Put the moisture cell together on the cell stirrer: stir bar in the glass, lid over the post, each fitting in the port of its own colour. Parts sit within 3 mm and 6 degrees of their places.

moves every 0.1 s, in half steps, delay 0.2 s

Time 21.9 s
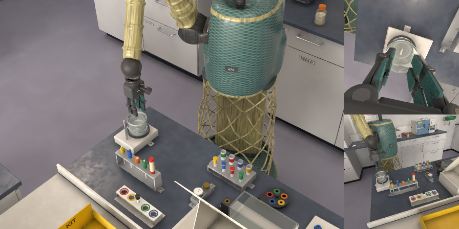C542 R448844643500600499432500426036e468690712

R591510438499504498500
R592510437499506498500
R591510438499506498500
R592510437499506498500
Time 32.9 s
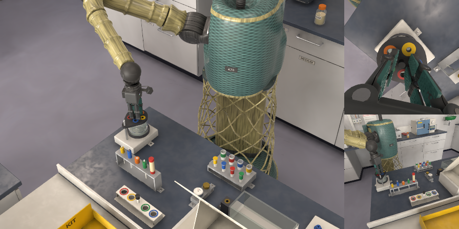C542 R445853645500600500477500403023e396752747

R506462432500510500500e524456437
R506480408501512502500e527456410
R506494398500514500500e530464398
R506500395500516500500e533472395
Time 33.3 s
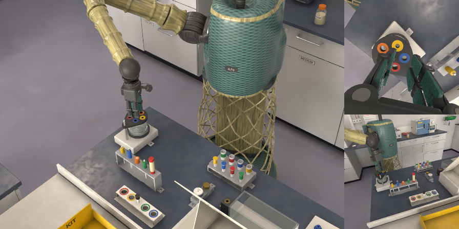C542 R445844637500600500473500404033e399746741

R505502393499516498500
R505504393497516500500
R503504394498516501500e535492404
R505508396498514501500e533502405
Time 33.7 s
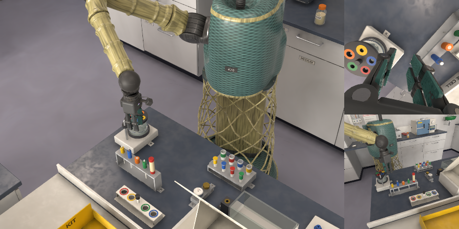C542 R446844612500600501461501408033e409738713

R504514399497514500500e533510408
R504528419497510500500e526516425
R502540447e515522442
R500544476498502501500e506520467
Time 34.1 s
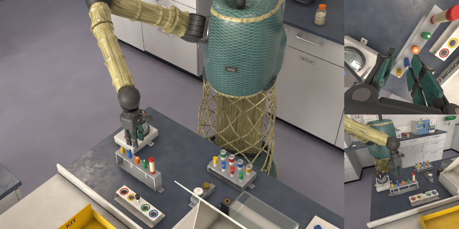C542 R447846590500600501451501413033e416740693

R500538493
R500524500
hold
hold
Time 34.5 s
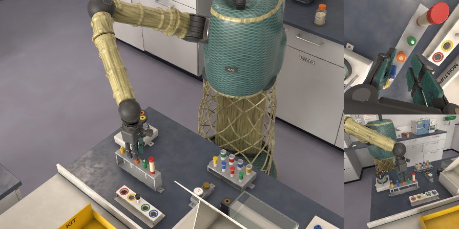C542 R447855585500600501450500413033e417743687

hold
R501512502
R501526502
R501528502
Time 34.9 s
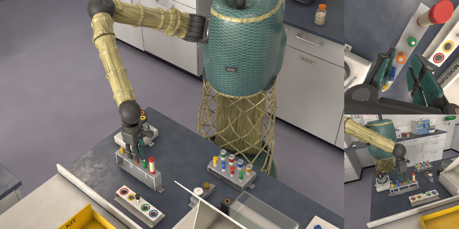C542 R447856585500600500450500413033e417743687

R501520502
R501510502
hold
hold
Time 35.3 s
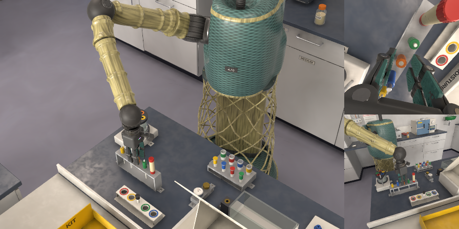C542 R447861585500600500450500413033e417745686

R502500499500500500466
hold
hold
R501498502
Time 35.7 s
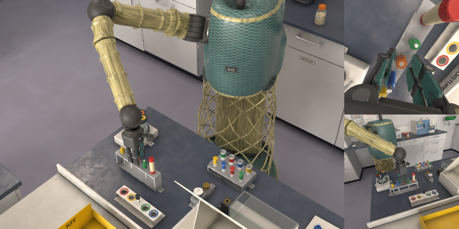C542 R447861585500600500450500413020e417745685

hold
hold
hold
R500480500
R501456502e497486520
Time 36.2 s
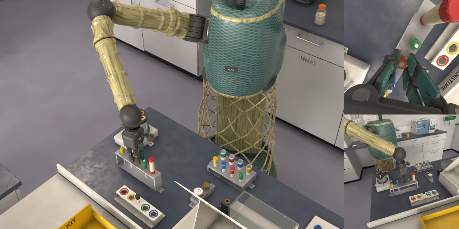C542 R447861585500600500450500413017e417745686

R502436513500502500500e494478533
R502430530500504500500
R504440561500508500500
R504456593500514500500e479470588
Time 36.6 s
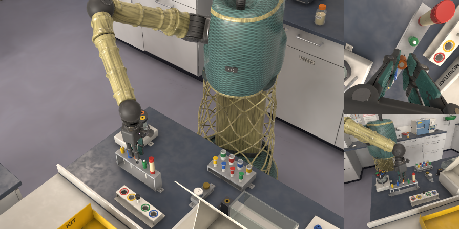C542 R447853586500600500450500414017e416742690

R504474610502516499500e474478597
R504482613502516499500e476484598
R503486611503516500500e477490599
R504486613503518500500e480496603
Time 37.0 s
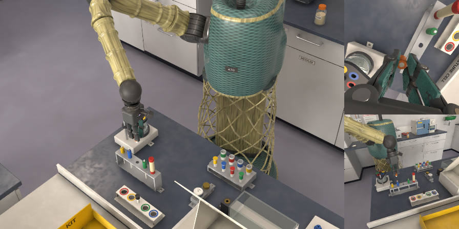C542 R448843607500600499441499419017e411734713

R505484614503518500500e479500606
R505486614503516500500e480508607
R504494610503514500500e480516607
R505502600503512500500e482524596
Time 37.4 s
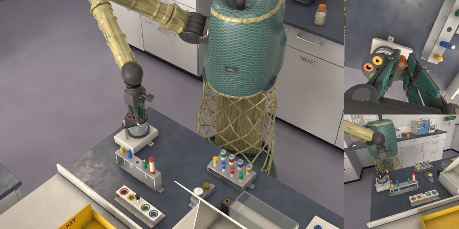C542 R449839631500600499431499427017e406735737

R502514572503508500500
R503524542
R502518516
hold
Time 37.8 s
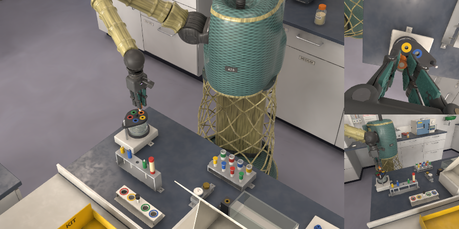C542 R449840649500600499426499432017e403739751

hold
R503500500
R502502499
R500512500
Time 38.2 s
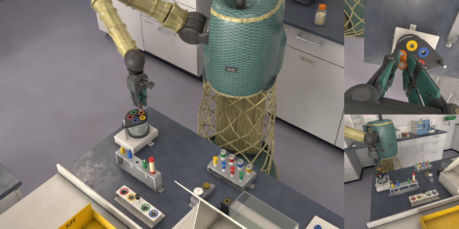C542 R450842651500600500426500433017e403740752

R501520502
R501522502
R500520500
R500518500
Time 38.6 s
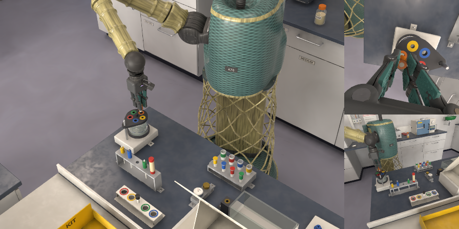C542 R450845651500600500426500433017e402740751

R500516500500502500500
R500520500e493512493
R500524500e493514493
R500526500e494510492
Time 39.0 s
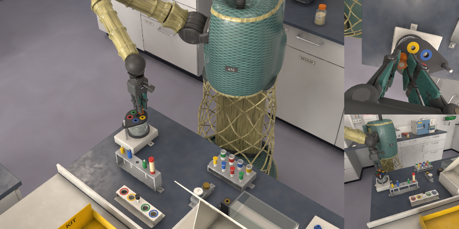C542 R450848651500600500426500433017e402741750

R500524500e496506491
R500524500e496506491
Re496506491
hold
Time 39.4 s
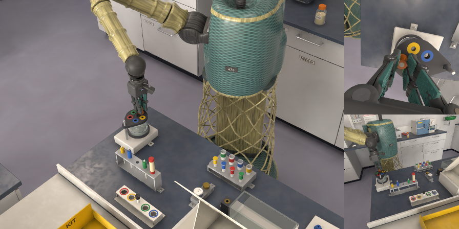C542 R450850651500600500426499433017e401742749

hold
hold
R500512500
R501502502502500499510
R501500502502500499508
